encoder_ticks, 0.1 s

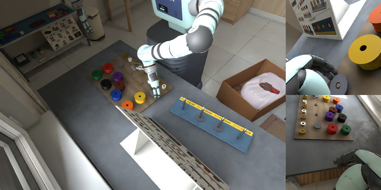R joints 40 94 -24 105 144 -93 12, 423 -367 901, -45 -3 -89, 64 69 -34, 81, tips 13 -10 103, 18 89 104, 3 90 105. L joints 103 51 -110 115 -148 109 -55, 471 212 764, 0 0 -100, -36 -93 0, 49, tips 12 -8 105, 20 -70 105, 5 -70 105. Torso joints 160. Base. Camera 873 617 1500, -38 -47 -80, -72 70 -7
2502,3122,1770,3242,3682,985,2181,81,13,-10,103,18,89,104,3,90,105,3218,2627,793,3361,368,3286,1427,49,12,-8,105,20,-70,105,5,-70,105,160,0,0,2048

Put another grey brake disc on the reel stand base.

2502,3122,1770,3242,3683,985,2181,81,13,-10,103,18,89,104,3,90,105,3218,2627,793,3362,368,3286,1427,42,12,-9,105,20,-68,105,5,-68,105,160,0,0,2048
